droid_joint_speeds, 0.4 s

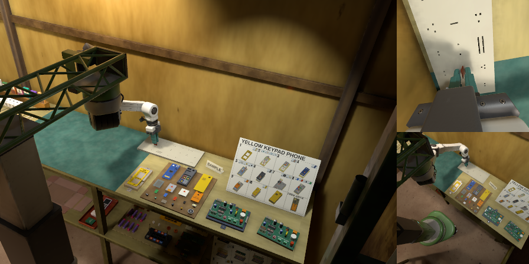R joints -51 69 107 63 -86 -63 74, 855 94 893, 1 -14 -99, -100 -4 0, 14. Torso joints 591. Base. Camera -507 -770 2084, 76 32 -57, 43 -90 7

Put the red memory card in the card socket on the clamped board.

[0.01, -0.02, 0.00, -0.03, 0.01, 0.01, 0.02, 0.90, 0.000, 0.000, 0.000, 0.000]
